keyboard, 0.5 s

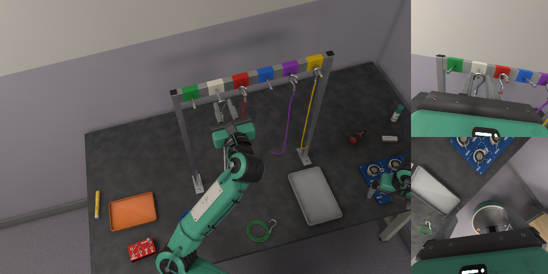R 495 1140 474, 0 100 0, 93 0 -37, 110. L -29 780 626, -24 0 97, 97 1 24, 28. Camera 1365, -8 83 56, 99 10 0

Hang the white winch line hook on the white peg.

L> a8 f3 w33 x28
